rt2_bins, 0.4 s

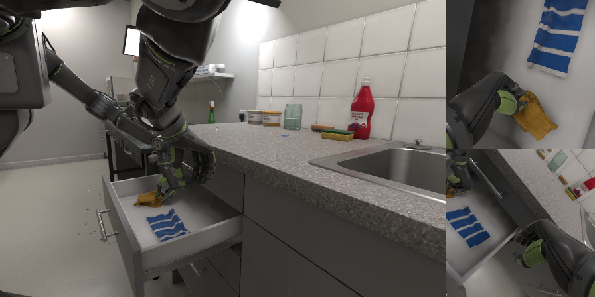R 361 -175 853, 1 0 -100, 94 34 1, 24, tips 15 27 124, 21 66 125, 4 66 125, -12 67 121, -28 68 109. L 407 190 650, -39 33 -86, -65 56 51, 2, tips 14 -35 125, 22 -52 126, 4 -51 127, -13 -48 122, -27 -49 109. Base. Camera 134 -647 1052, 55 80 -22, 83 -56 2

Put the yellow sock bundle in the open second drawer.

0 128 128 128 128 128 128 191 128 128 128 128 128 128 128 128 128 128 128 128 128 128 128 124 130 154 121 120 130 158 127 158 133 128 102 130 129 107 129 129 113 128 128 109 128 128 128 128
